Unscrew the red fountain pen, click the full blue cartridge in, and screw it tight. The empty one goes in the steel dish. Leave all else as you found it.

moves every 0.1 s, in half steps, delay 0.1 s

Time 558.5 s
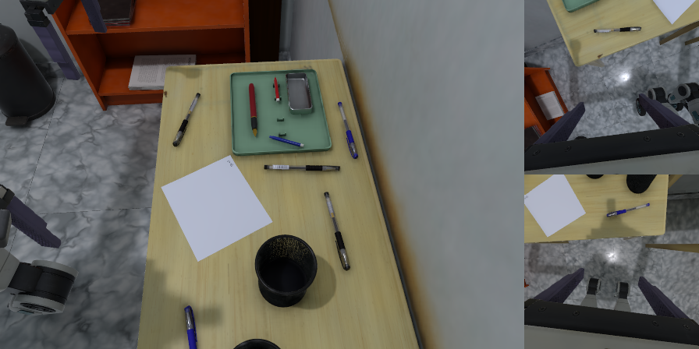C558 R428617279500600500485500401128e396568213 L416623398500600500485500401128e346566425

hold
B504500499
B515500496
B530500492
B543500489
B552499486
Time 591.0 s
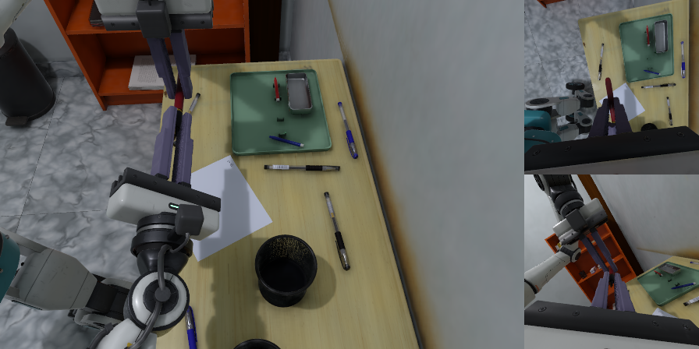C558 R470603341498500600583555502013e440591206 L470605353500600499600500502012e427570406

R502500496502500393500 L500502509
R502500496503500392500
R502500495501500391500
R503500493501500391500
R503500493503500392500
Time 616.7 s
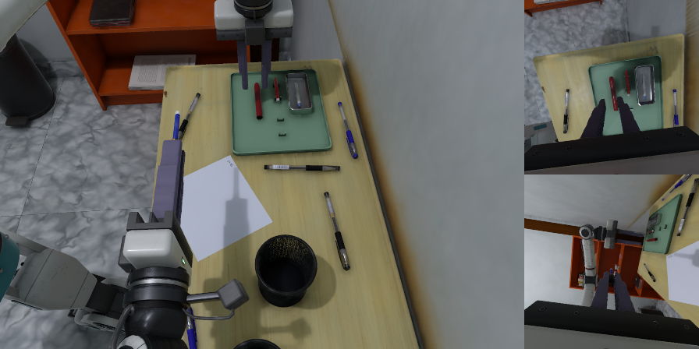C558 R470603325497500600500600500013e423633209 L499638389500600500600500505028e426577408

L504548500
L500536500
L500526500
hold
L500502500
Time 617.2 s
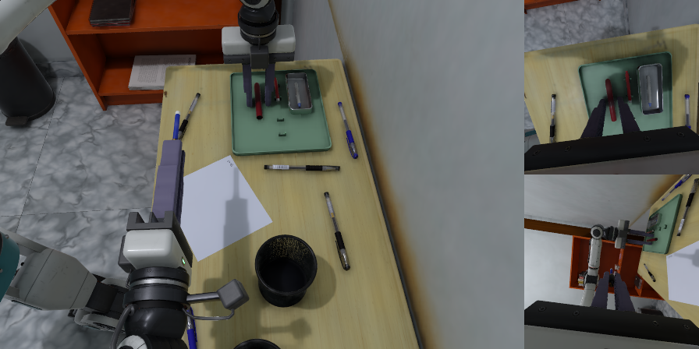C558 R470603325497500600500600500013e423633209 L500650389500600500600500505028e427578407

hold
L500500500500500500472
hold
hold
hold
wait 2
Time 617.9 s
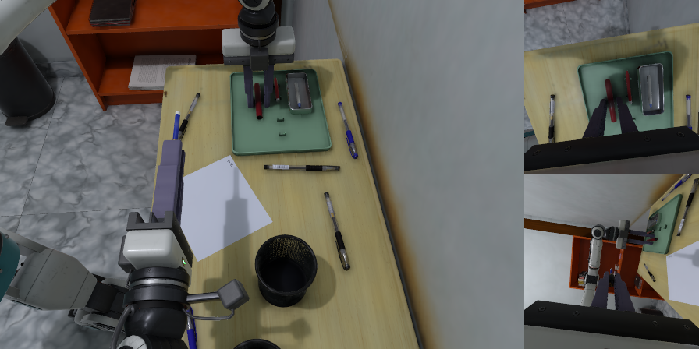C558 R470603325497500600500600500013e423633209 L500651389500600500600500505024e427578407

hold
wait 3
L500488500
L500472500
L499448497
L494426495
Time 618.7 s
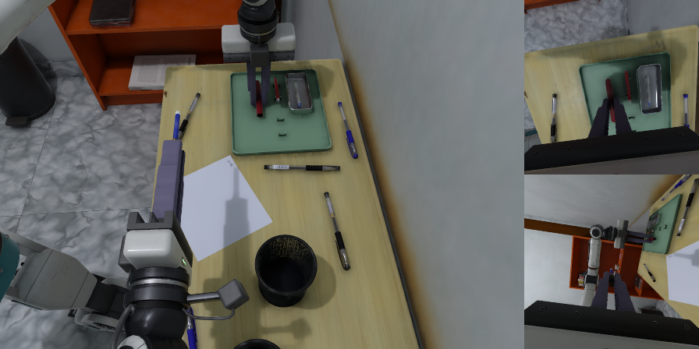C558 R470603325497500600500600500013e423633209 L500648389500600500600500505012e427578407

L482412485
L470408475
L455416464
L442426454499502502500
L434436448
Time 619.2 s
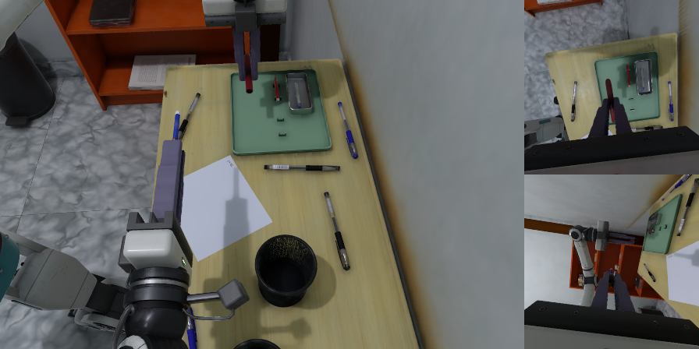C558 R470603325497500600500600500013e423633209 L494625384501600500600499505012e425576408

L433446445
L442458454
L454466461
L458470466e495480498
L461472460501502503500e496474498
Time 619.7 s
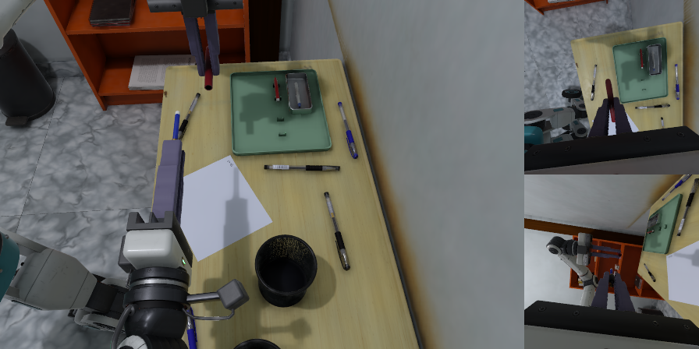C558 R470603325497500600500600500013e423633209 L478611371501600500600499504012e422576409

L461470445e505470494
L469478442e511468490
L488490455e513478491
L497498472e510488493
L501502487
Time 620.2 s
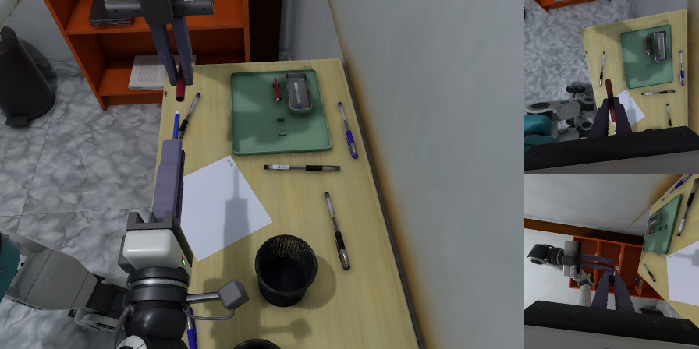C558 R470603325497500600500600500013e423633209 L470605358500600501600500503012e423568408

L502500496
hold
hold
L499500493
L500500487
L499500482
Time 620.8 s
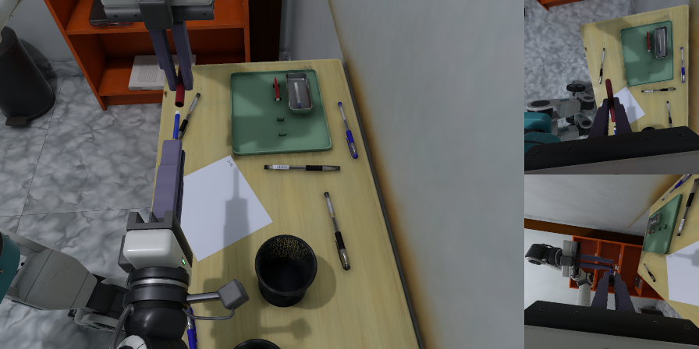C558 R470603325497500600500600500013e423633209 L470605356500600501600500503012e424568407

L499502478
L500502471
L501500463
L502500457498500499500
L500500456
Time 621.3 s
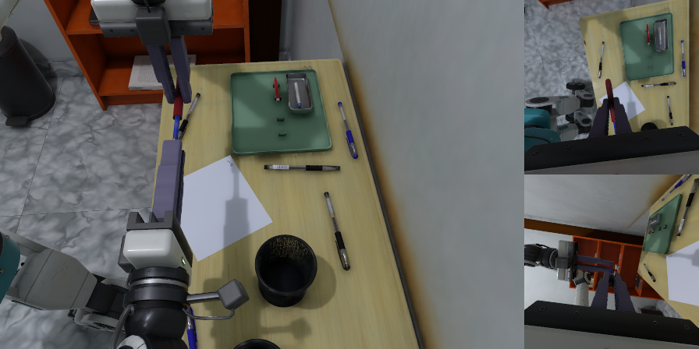C558 R470603325497500600500600500013e423633209 L470605349500600501600500503012e427564404

L501500465
L502500477
L501500483
L500500485
L500500485
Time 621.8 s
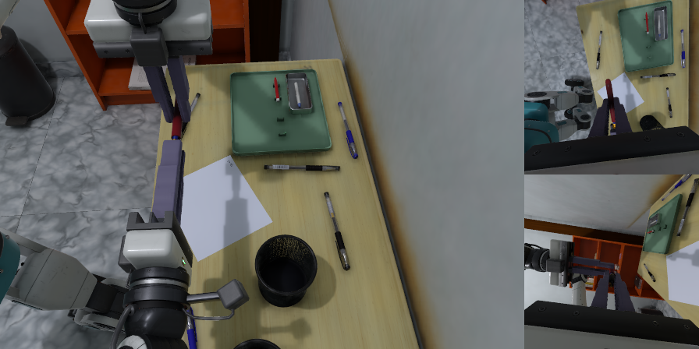C558 R470603325497500600500600500013e423633209 L470605340500600500600500503012e431559401

L500500487
L499500488
hold
hold
L499498497
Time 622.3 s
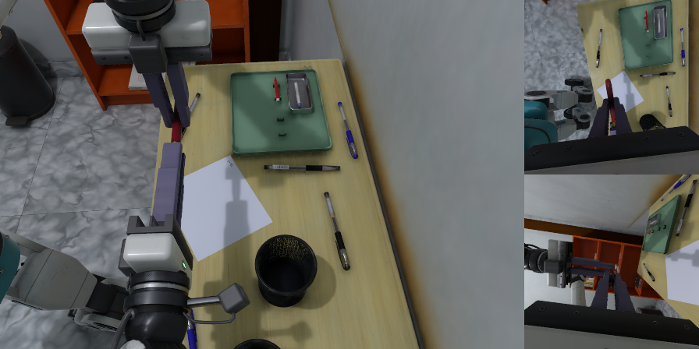C558 R471604324497500600500600500013e423633208 L470605338500600501600500504012e433558399

L497496501
L497494501
L498494499
L499494497
Le496490498
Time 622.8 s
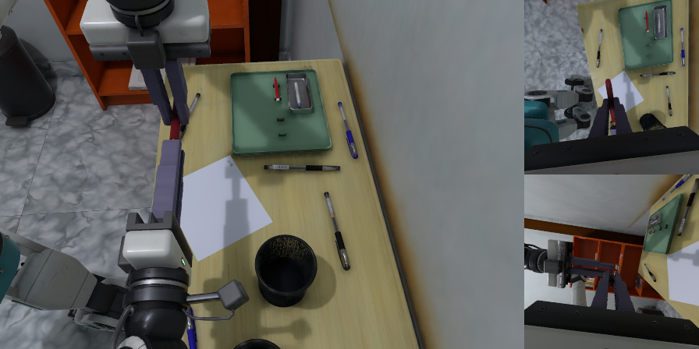C558 R470603325497500600500600500013e423633209 L470604339500600501600500503012e432558400

L501500494
L502504490
hold
L500502496
L499500497
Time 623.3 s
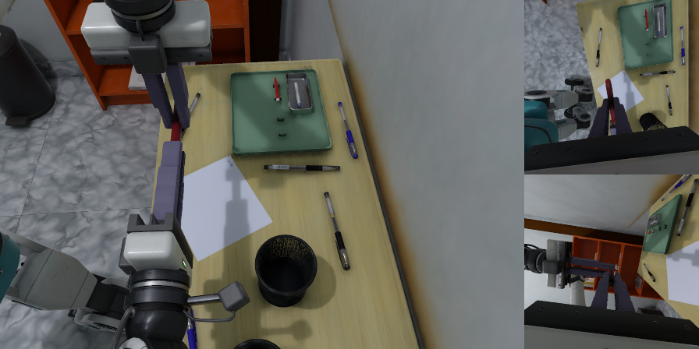C558 R471603325497500600500600500013e423633209 L470605338500600501600500503012e432557399

hold
R498500504499502506500
R498500504499502546500
R500500504500500588500
R500500504499500607500
R501500503499500609500
